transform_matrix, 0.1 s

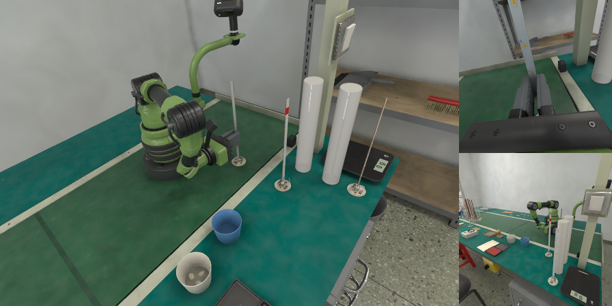R 189 128 858, 9 100 0, 100 -9 0, 9. Camera 627 -333 1313, -55 55 -63, 75 65 -9
matrix: 0.001 0.996 0.090 0.189 0.004 -0.090 0.996 0.128 1.000 -0.001 -0.005 0.858; gripper: 0.009

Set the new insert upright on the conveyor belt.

matrix: 0.002 0.996 0.089 0.188 0.007 -0.089 0.996 0.128 1.000 -0.002 -0.007 0.857; gripper: 0.000
